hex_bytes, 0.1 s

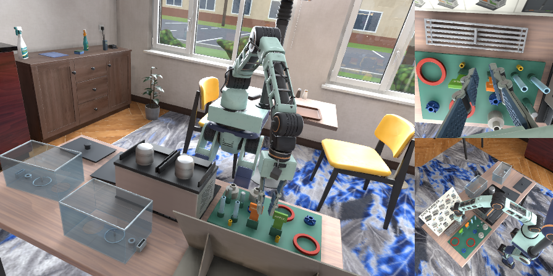R 249 547 669, -1 100 -6, -100 -1 4, 24. Base. Camera 691, 5 44 90, 99 -11 0

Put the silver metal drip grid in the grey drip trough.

8D27D38B87EE80A93BCDE800800800
